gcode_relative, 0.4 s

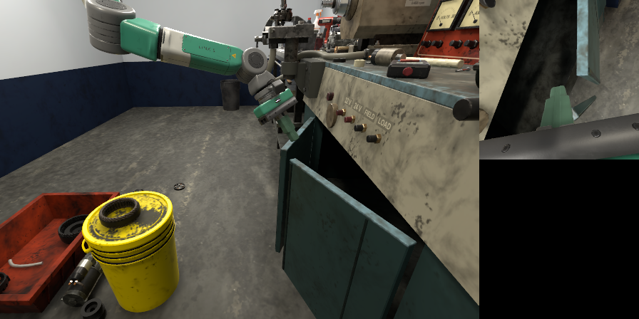R 612 -279 672, 53 -25 -81, -74 -60 -31, 0. Camera 506 -915 909, -7 90 -44, 100 6 -3

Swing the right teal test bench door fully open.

G91 G1 X9.2 Y-7.8 Z-2.2 A0.0 B0.0 C0.0 S0.3
